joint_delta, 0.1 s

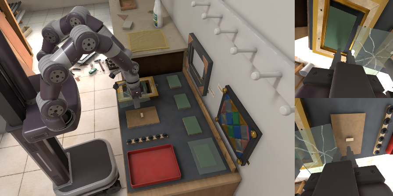R joints -14 22 28 98 -16 36 28, 429 -138 91, 0 -17 -99, -2 -99 17, 20. L joints -27 30 22 92 -6 39 31, 431 17 87, 0 7 -100, -2 -100 -7, 20. Torso joints 635. Base. Camera 264 -912 923, 20 68 -71, 94 -33 -5

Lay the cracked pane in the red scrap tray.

R524482506522503482465502 L472498500500517497524502 B500500500
